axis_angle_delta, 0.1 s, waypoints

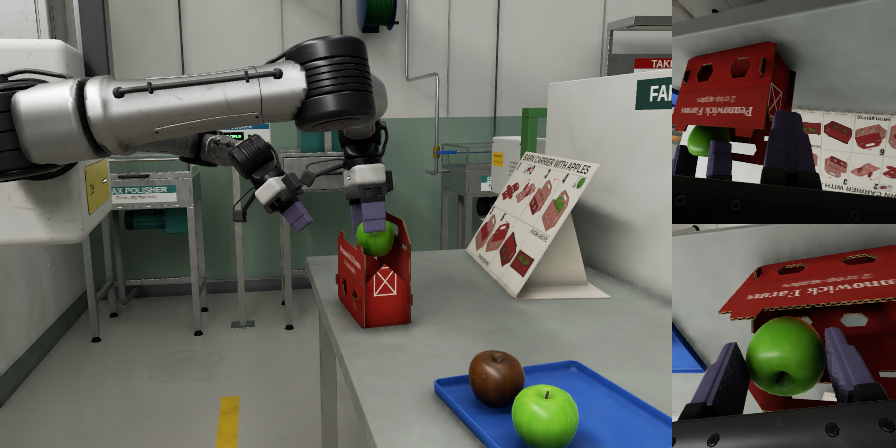R 534 -23 1021, 4 -19 -98, 2 98 -19, 65. L 448 164 1000, 54 -35 -77, 54 84 0, 0. Base. Camera 247 -994 1209, 22 96 -18, 97 -23 -2

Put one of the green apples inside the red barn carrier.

right position: 0.0 0.0 -1.0; rotation: -0.99 -0.16 -0.01 0.1; gripper: 5.8
left position: 0.0 -0.1 0.0; gripper: 0.0
base: 0.0 0.0 0.0
